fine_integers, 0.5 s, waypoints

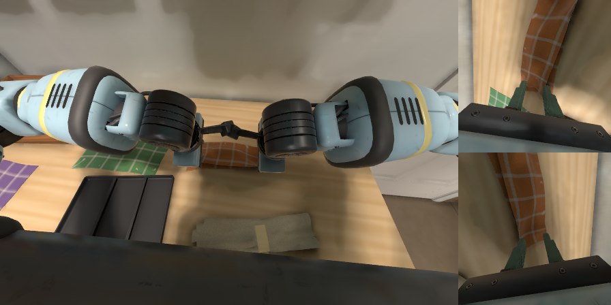R 466 -61 67, 44 1 -90, 90 4 44, 35. L 461 110 69, 43 1 -90, -90 -3 -43, 33. Base. Head 5 55. Camera 208 6 427, 57 5 -82, 9 -100 0
46595,-6129,6748,19260,20083,4616,3527,46123,11038,6931,-20099,19420,-4399,3303,0,0,0,873,9605

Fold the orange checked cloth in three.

50515,-4822,6596,21131,22020,1193,3927,50165,10504,6739,-22074,21297,-1184,3903,10,8,1,868,9600
